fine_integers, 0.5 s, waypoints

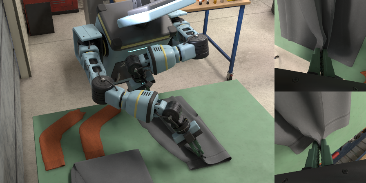R 741 -30 54, 50 37 -78, 13 86 49, 6. L 341 -54 85, 1 37 -93, -14 -92 -37, 4. Base. Camera 1529 -704 1091, -72 36 -59, 45 90 0
74136,-3045,5375,3502,25689,6357,599,34059,-5356,8549,-27504,1998,224,393,0,0,0

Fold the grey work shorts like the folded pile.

74314,-1582,7289,3412,25743,5581,0,34787,-1335,13361,-27924,1929,656,0,13,-8,2
